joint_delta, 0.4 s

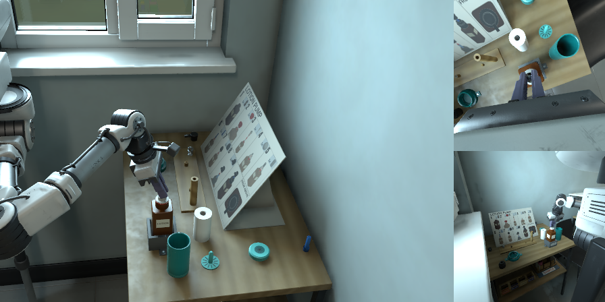R joints 83 90 -74 138 83 -90 -121, 626 -90 183, 37 -3 -93, -9 -100 0, 10. Torso joints 605. Base. Camera 630 -1057 1034, 13 80 -59, 99 -10 8

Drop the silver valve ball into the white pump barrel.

R500500501500500500500512
